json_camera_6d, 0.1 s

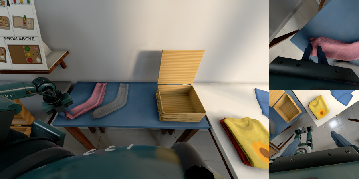R 417 -69 93, 0 70 72, 92 28 -27, 110. L -360 131 580, 0 69 72, 81 -42 41, 23. Base. Head 23 46. Camera 532, 0 -70 -72
{"right": {"position": [0.417, -0.069, 0.093], "rotation": [0.389, -0.662, 0.641, 0.921, 0.279, -0.271], "gripper": 0.110}, "left": {"position": [-0.360, 0.131, 0.580], "rotation": [-0.587, -0.583, 0.562, 0.810, -0.423, 0.406], "gripper": 0.023}, "base": [0.000, 0.000, 0.000], "head": [0.398, 0.801]}

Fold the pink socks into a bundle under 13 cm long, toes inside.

{"right": {"position": [0.417, -0.069, 0.093], "rotation": [0.389, -0.662, 0.641, 0.921, 0.279, -0.271], "gripper": 0.110}, "left": {"position": [-0.365, 0.134, 0.577], "rotation": [-0.587, -0.583, 0.561, 0.809, -0.423, 0.408], "gripper": 0.058}, "base": [0.000, 0.000, 0.000], "head": [0.396, 0.800]}
